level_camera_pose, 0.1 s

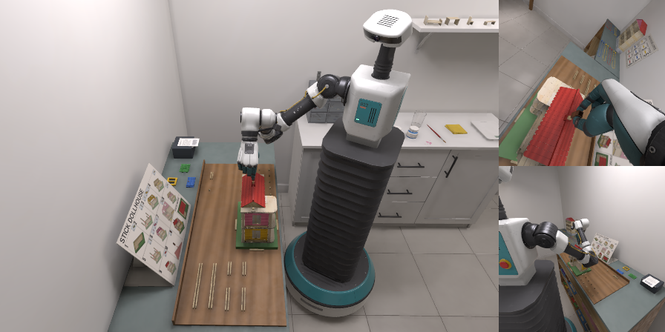R 15 808 929, 2 100 4, -7 4 -100, 3, tips 15 32 124, 16 55 126, 6 45 65, -10 42 58, -22 41 53. Base. Camera 1119, 0 63 77, 100 0 0
R504702482502600504493504400003t500500500i500500500m500500500r500500500l500500500 B500500500

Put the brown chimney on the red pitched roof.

R504703483502600504493505400000t502507498i501492498
